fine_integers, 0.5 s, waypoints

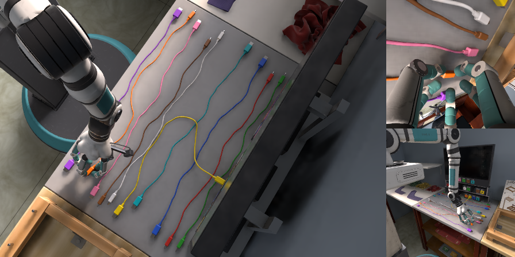R 400 -273 28, -1 -62 -79, -59 -63 50, 34, tips 0 -26 147, 23 -7 146, 15 20 146, -15 20 146, -24 -8 146. Base. Camera 748 -245 1274, -11 19 -98, 85 53 1
39988,-27262,2772,23706,-7848,2602,3404,0,-2633,14670,2287,-732,14585,1456,1951,14606,-1453,1960,14590,-2369,-777,14595,0,0,0

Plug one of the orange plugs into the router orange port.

39986,-27170,3702,23707,-7849,2595,3720,0,-2676,14711,2499,-797,14658,1580,2113,14677,-1612,2146,14662,-2539,-856,14655,-5,-1,0
